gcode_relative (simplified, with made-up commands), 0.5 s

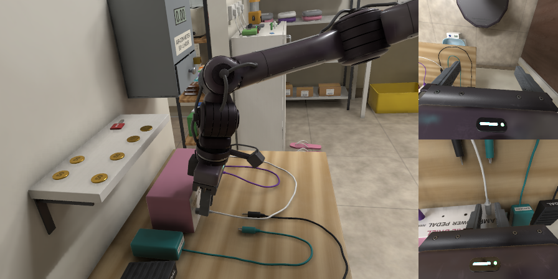R 635 -192 59, 21 0 -98, 0 100 0, 25. L 299 77 361, 0 0 -100, 0 100 0, 110. Base. Camera 467 348 489, 23 -87 -44, -97 -21 -10

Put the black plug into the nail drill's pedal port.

T1 G91 G1 X-73.1 Y-25.9 Z12.1 A0.0 B-0.1 C0.0 S25.4
T2 G91 G1 X-0.4 Y-0.3 Z0.1
